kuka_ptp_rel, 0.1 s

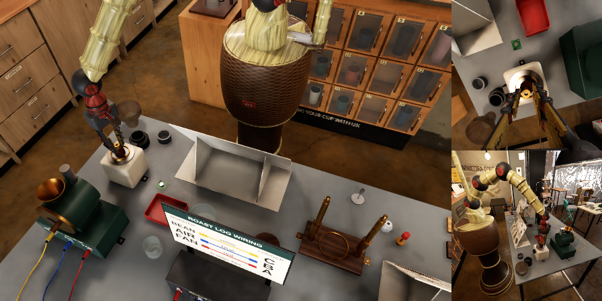R joints 33 44 18 79 0 40 73, 596 -360 186, -1 1 -100, 96 -27 -1, 28. Torso joints 415. Camera 1122 297 1062, -57 -25 -78, -38 92 -2

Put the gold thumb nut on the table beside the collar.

PTP_REL {A1 0.15, A2 0.20, A3 -0.09, A4 -0.28, A5 0.36, A6 0.44, A7 1.79}
GRIP(12.8)
